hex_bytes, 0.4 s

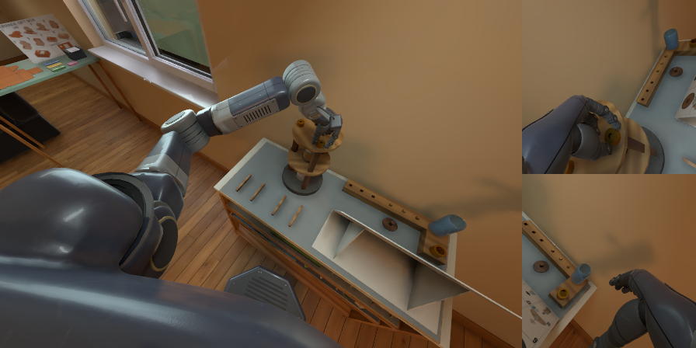R 666 423 34, 0 100 0, 39 0 92, 96, tips 15 -12 123, 21 106 124, 4 106 125, -13 107 122, -28 104 102. L 194 401 403, 0 100 0, -91 0 -42, 4, tips -1 -33 125, 30 -59 126, 7 -44 69, -10 -42 62, -21 -41 56. Base. Head 23 55. Camera 723, 0 82 57, 100 0 0

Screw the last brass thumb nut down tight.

80080080080080080000080080080080080080080080080080080080080080080080080680A800800800D258CC86280273E7A6801800800800800800800800800800800800800800800
